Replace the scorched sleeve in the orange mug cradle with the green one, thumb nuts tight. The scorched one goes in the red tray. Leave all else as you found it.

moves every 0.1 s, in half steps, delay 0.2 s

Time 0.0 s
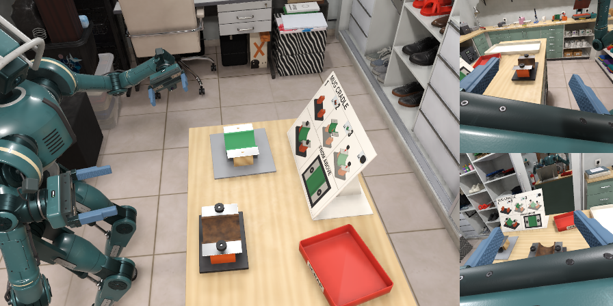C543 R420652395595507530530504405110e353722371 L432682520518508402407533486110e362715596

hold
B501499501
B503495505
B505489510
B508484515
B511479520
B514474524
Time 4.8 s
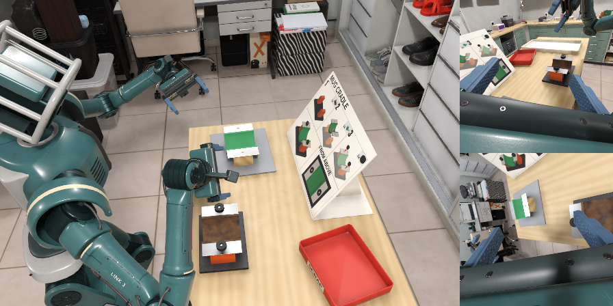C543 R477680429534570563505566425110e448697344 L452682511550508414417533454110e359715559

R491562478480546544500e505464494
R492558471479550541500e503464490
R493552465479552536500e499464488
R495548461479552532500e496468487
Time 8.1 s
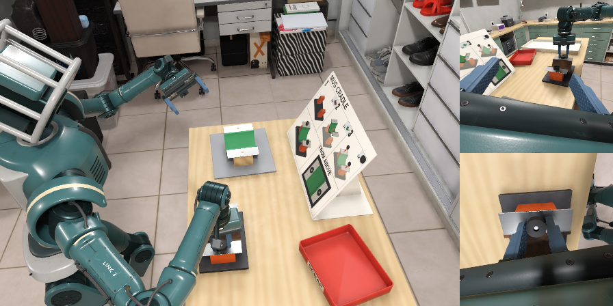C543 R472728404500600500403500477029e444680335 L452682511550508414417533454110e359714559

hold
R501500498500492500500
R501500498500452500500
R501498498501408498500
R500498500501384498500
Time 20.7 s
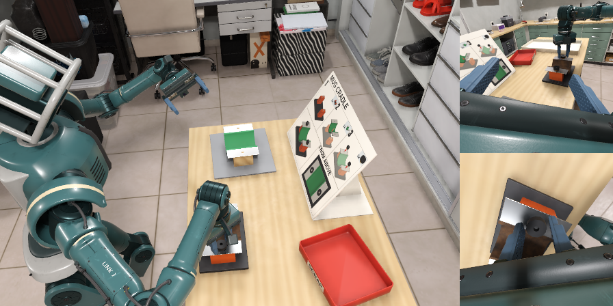C543 R473727403500600500417500444038e443680334 L452682511550508414417533454110e359715559

hold
hold
R500500500500500500462
hold
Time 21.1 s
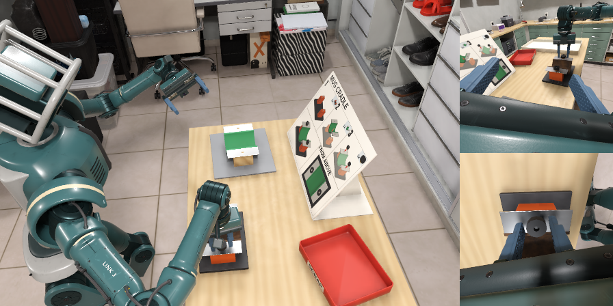C543 R473727403499600500404500473038e444680334 L452682511550508414417533454110e359715559

hold
hold
R500500500500474500500
R500500500501428498500
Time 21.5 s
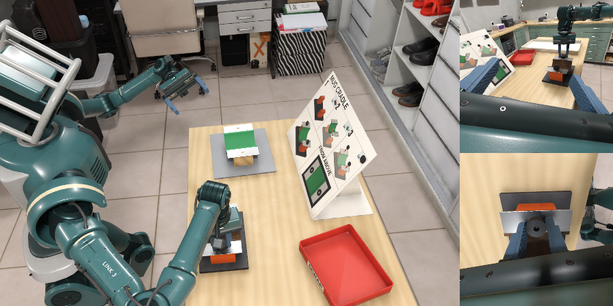C543 R473727403499600500404499473029e444680334 L452682511550508414417533454110e359715559

R500500500501394498500e500494500
R500500500501382498500
R500500500501380498500
R500500500501380498500
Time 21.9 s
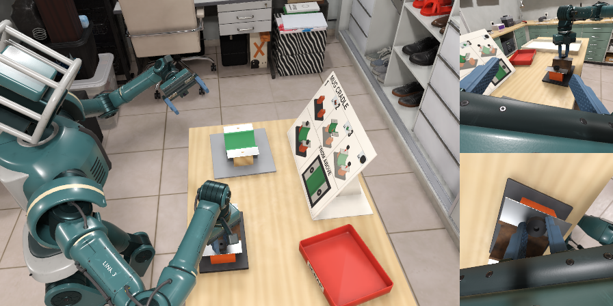C543 R473727403499600500431499427029e444680334 L452682511550508414417533454110e359715559

R500500500501380498500
R500500500503382499500
R500500500502382501500
R500500500502382501500e500494500
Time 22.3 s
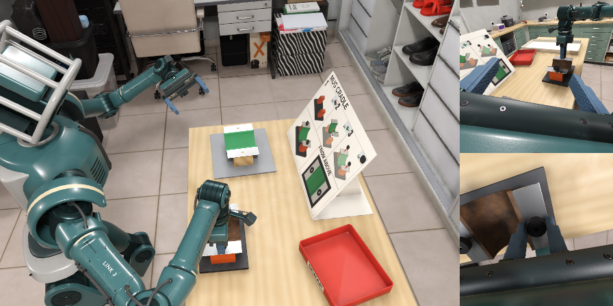C543 R473727403500600499512499401029e444680335 L452682511550508414417533454110e359715559

R500500500502380501500
R500500500502380501500
R500500500502380501500
R500500500502382501500
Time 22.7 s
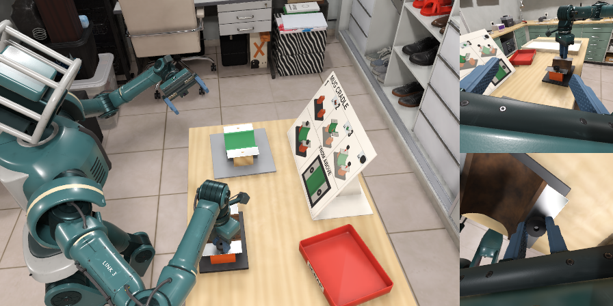C543 R473727404500600499583500445029e444679335 L452682511550508414417533454110e359715559

R500500500502380501500
R500500500502382501500
R500500500502382501500
R500500500500382500500e500496500
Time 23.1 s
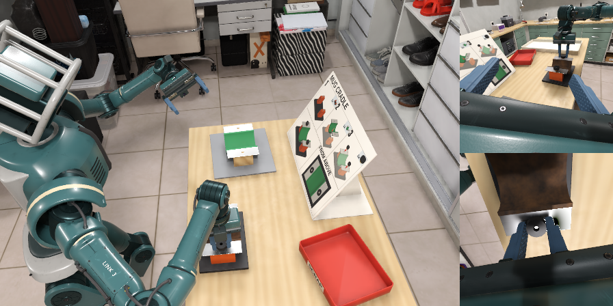C543 R473727404500600500596500528029e444680334 L452682511550508414417533454110e359715559

R500500500500380500500
R500500500500380500500
R500500500500380500500
R500500500500380500500
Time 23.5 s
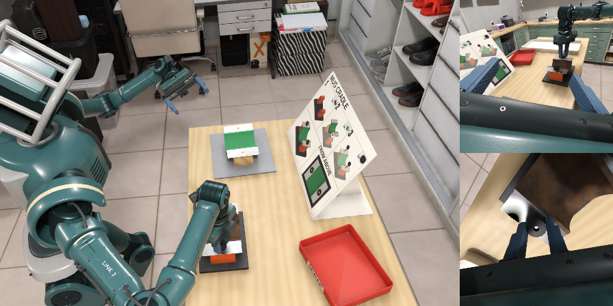C543 R472727404500600500542500591029e444679334 L452682511550508414417533454110e359715559

R500500500500380500500
R500500500500380500500e502492501
R500500500500406500500
R500500500500452500500
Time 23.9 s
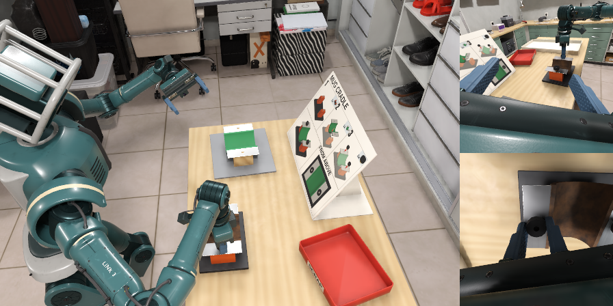C543 R472727403500600500458500591029e444680334 L452682511550508414417533454110e359715559

hold
hold
hold
R500500500500500500510
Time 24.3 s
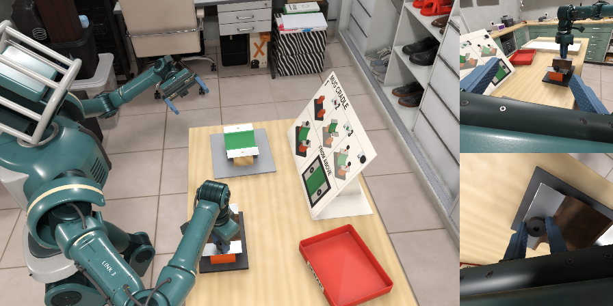C543 R472727403500600500431500573029e444679334 L452682511550508414417533454110e359715559

R500500500500500500509
hold
hold
R500500500500526500500
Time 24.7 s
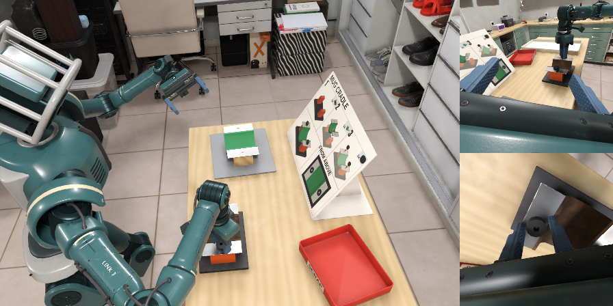C543 R473727403500600500431500573038e444679334 L452682511550508414417533454110e359715559

R500500500500572500500
R500500500500606500500
R499500502500618500500
R500500500500618500500
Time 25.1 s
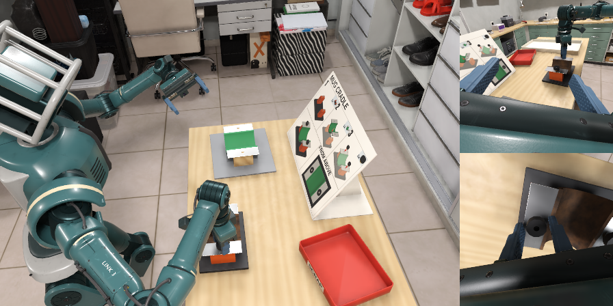C543 R473727403500600500459500591038e444679334 L452682511550508414417533454110e359715559

R500500500500618500500
R500500500500620500500
R500500500500622500500
R500500500500620500500e500496500
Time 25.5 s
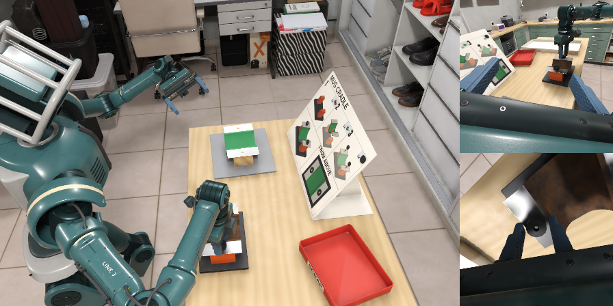C543 R472727404500600500542500591038e444679334 L452682511550508414417533454110e359715559

R500500500500620500500
R500500500500620500500
R500502500500620500500
R500500500500620500500
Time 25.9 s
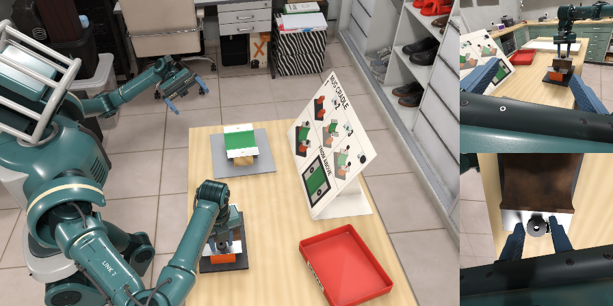C543 R472727404500600500596500526038e444679334 L452682511550508414417533454110e359715559

R500500500500620500500
R500500500500620500500
R500500500500620500500e499494497
R500500500500618500500
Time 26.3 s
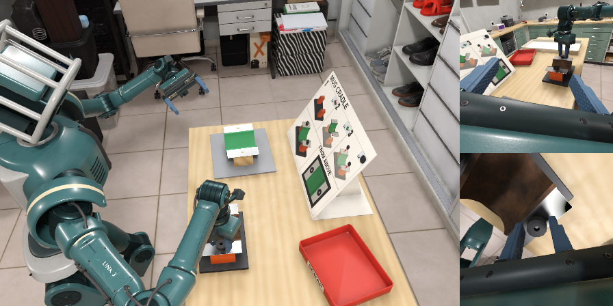C543 R472727404500600500582500443038e444680334 L452682511550508414417533454110e359715559

R500498500500618500500
R500500500500618500500
R500500500500620500500
R500500500499620502500
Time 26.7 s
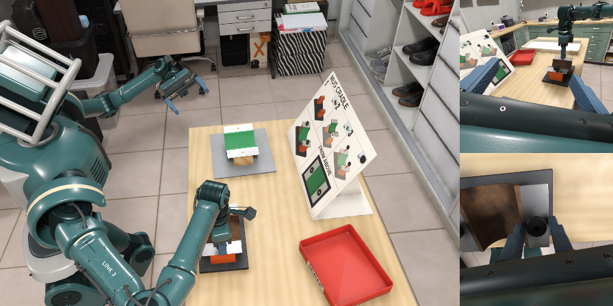C543 R472727404500600500511500401038e444679334 L452682511550508414417533454110e359715559

R500500500499618502500
R500500500500618500500
R500500500500620500500e500494500
R500500500500594500500
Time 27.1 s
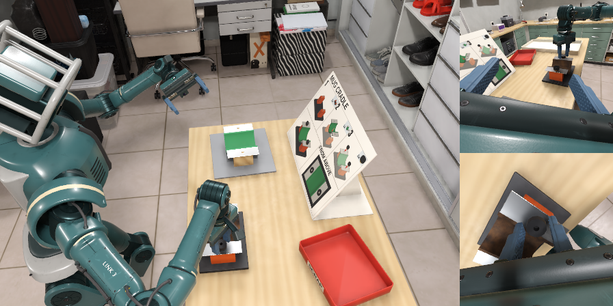C543 R472727404500600500431500428038e444680335 L452682511550508414417533454110e359715559

R500500500500548500500
hold
R500500500
hold
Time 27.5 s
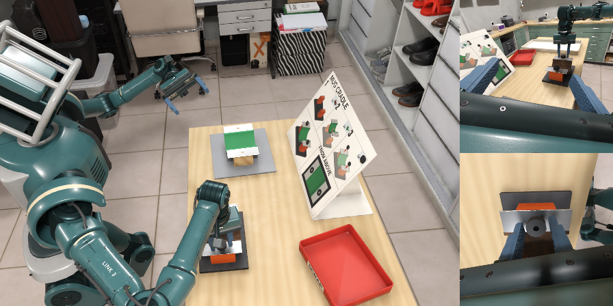C543 R472727404500600500404500474038e444679334 L452682511550508414417533454110e359715559

R500500500500500500462
hold
hold
hold
R500500500500474500500
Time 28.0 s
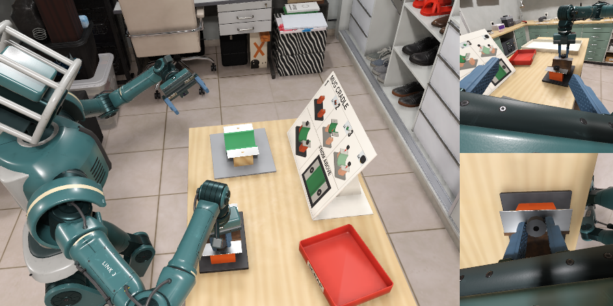C543 R473727404500600500404500474029e444679334 L452682511550508414417533454110e359715559

R500500500500428500500
R500500500500394500500
R500500500500382500500
R500500500500380500500
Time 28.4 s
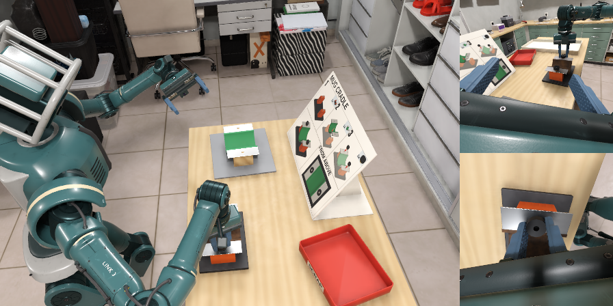C543 R472727404500600500412500452028e444679334 L452682511550508414417533454110e359715559

R500500500500380500500
R500500500500380500500
R500500500500380500500
R500500500502380501500e500492500
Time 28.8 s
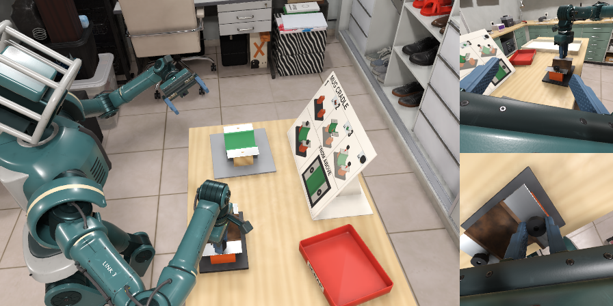C543 R472727404500600500479500402028e444680335 L452682511550508414417533454110e359715559

R500500500502380501500
R500500500503382499500
R500500500503380499500
R499500502502380501500
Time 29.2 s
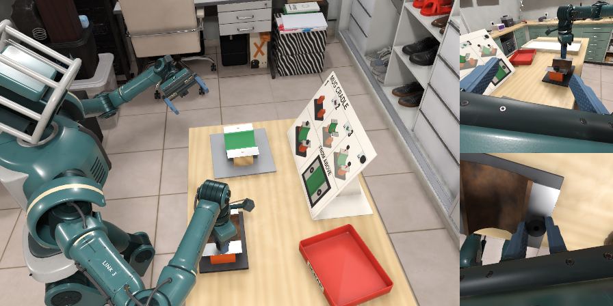C543 R472727403500600499561500421028e444679335 L452682511550508414417533454110e359715559

R499500502500380500500
R499500502500382500500
R499500502502382501500
R499500502502380501500
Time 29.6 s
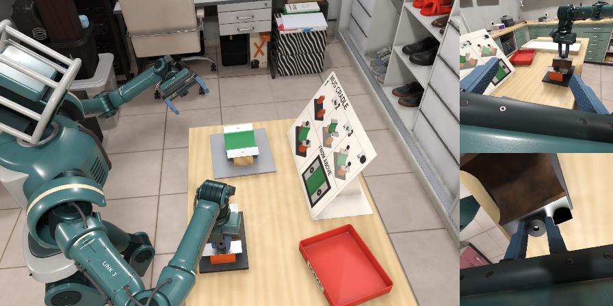C543 R473726403500600500600500495028e444679334 L452682511550508414417533454110e359715559

R499500502500380500500e502492501
R499500502500380500500
R499500502502380501500
R499500502502380501500
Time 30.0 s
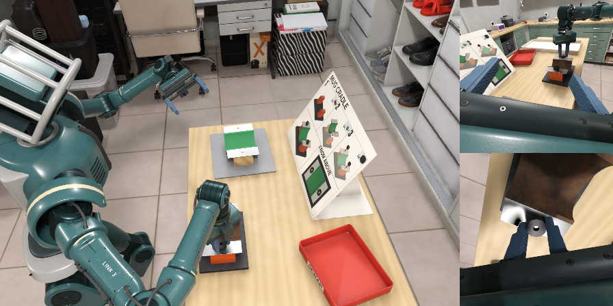C543 R473726403500600500569500573028e444679334 L452682511550508414417533454110e359715559

R499500502500380500500
R499500502500380500500
R500500500500380500500
R500500500500406500500
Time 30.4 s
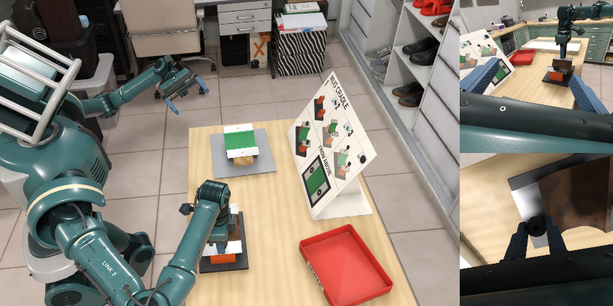C543 R473726404500600500489500599028e444679334 L452682511550508414417533454110e359715559

R500500500500454500500
R500500500500488500500
hold
hold
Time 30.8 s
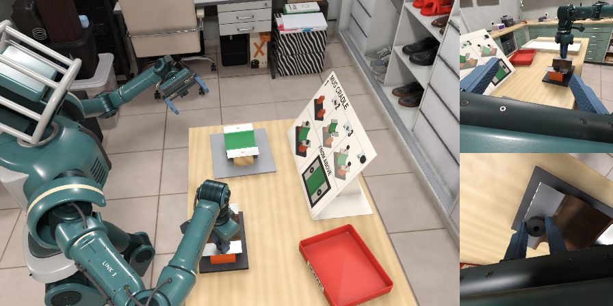C543 R473726404500600500432500573028e444679334 L452682511550508414417533454110e359715559

R500500500500500500510
hold
hold
hold
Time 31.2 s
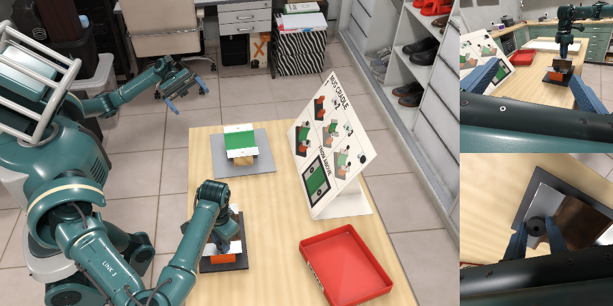C543 R473726404500600500431500573034e444679334 L452682511550508414417533454110e359715559

R500500500500526500500
R500500500500572500500
R500500500500606500500
R500500500500618500500e500496500
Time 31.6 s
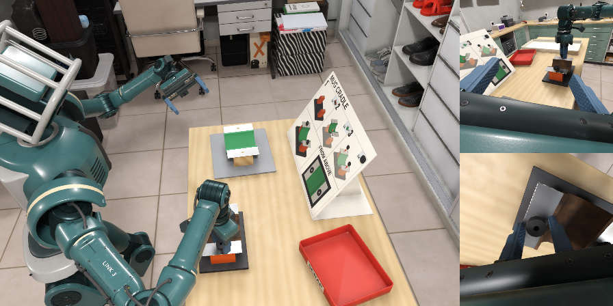C543 R473726404500600500442500581038e444679334 L452682511550508414417533454110e359715559

R500500500500618500500
R500500500500618500500
R500500500500620500500
R500500500500620500500
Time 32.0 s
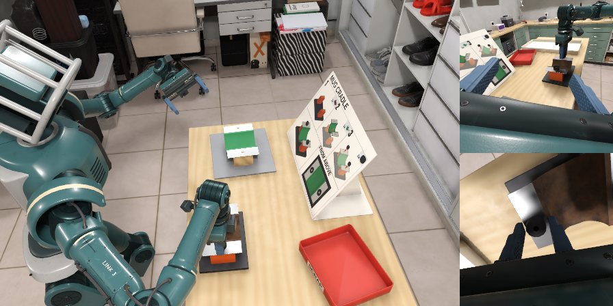C543 R473726404500600500522500597038e444679334 L452682511550508414417533454110e359715559

R500500500500618500500
R500500500500620500500e499492497
R500500500500618500500
R500498500500618500500
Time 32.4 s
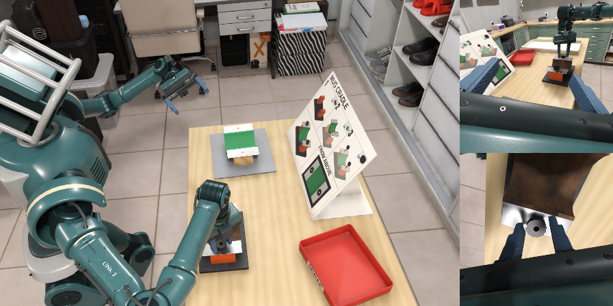C543 R473726404500600500589500546038e444680334 L452682511550508414417533454110e359715559

R498500499500620500500
R500500500500620500500
R500500500500620500500
R500500500500618500500
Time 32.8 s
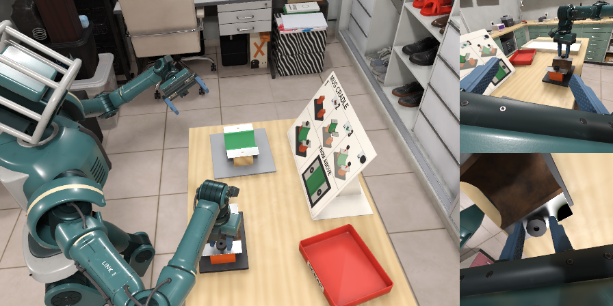C543 R472726403500600500593500462038e444679334 L452682511550508414417533454110e359715559

R500500500500618500500
R500500500500620500500
R500500500499618502500
R500500500499618502500
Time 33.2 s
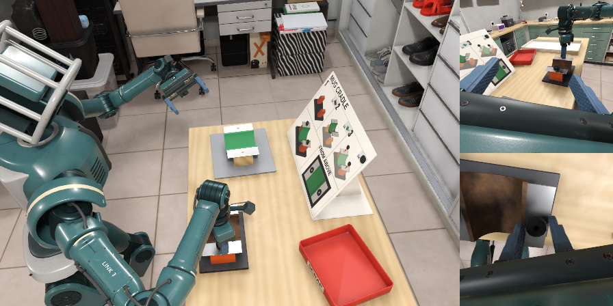C543 R472726403500600500531500405038e444680334 L452682511550508414417533454110e359715559

R500500500500618500500e500494500
R500500500500620500500
R500500500500620500500
R500502500499618502500
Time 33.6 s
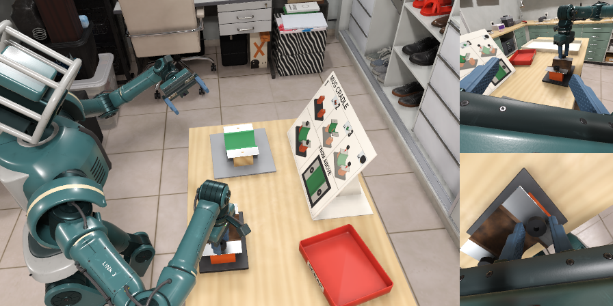C543 R472726403500600500448500415038e444680334 L452682511550508414417533454110e359715559

R500500500500594500500
R500498500500548500500
hold
hold
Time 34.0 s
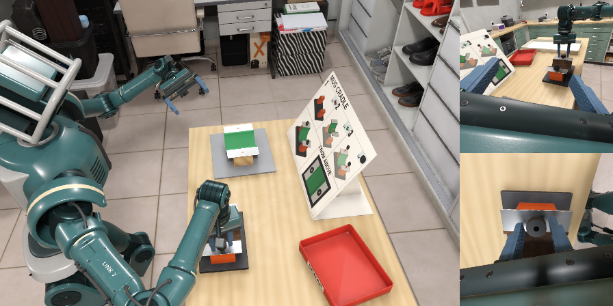C543 R473726403500600500404500471038e444680334 L452682511550508414417533454110e359715559

R500500500500500500462
hold
hold
hold
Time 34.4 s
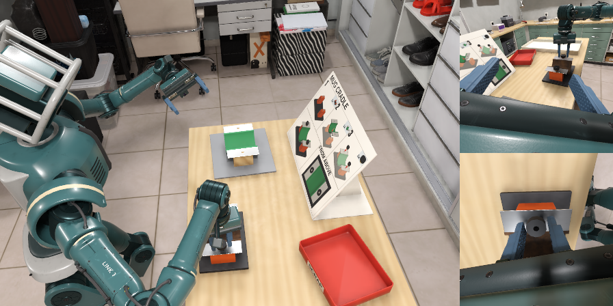C543 R472726403500600500404500473030e444680334 L452682511550508414417533454110e359715559

R500500500500492500500
R500500500500452500500
R500500500500408500500
R500500500500386500500
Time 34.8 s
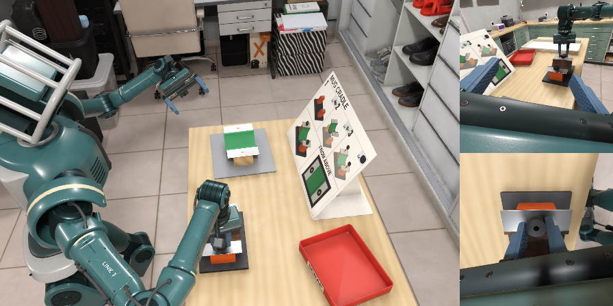C543 R473726403500600500405500468028e444680334 L452682511550508414417533454110e359715559

R500500500500380500500e502492501
R500500500500380500500
R500500500501380498500
R500500500501380498500
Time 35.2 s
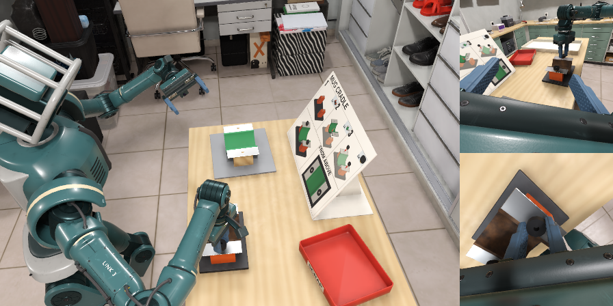C543 R473726403500600500459500409028e444679334 L452682511550508414417533454110e359715559

R500500500500380500500
R500500500500380500500
R500500500502382501500
R500500500502380501500
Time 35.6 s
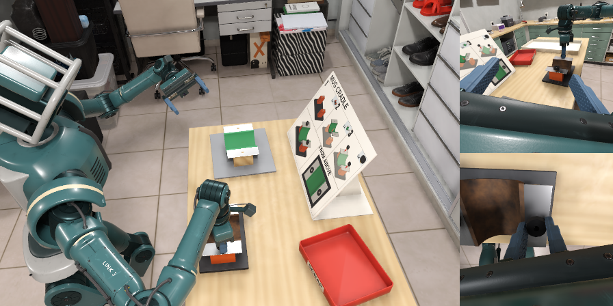C543 R473726403500600500543500409028e444679334 L452682511550508414417533454110e359715559

R500500500500380500500
R500500500500380500500
R500500500502380501500e500492500
R500500500502380501500
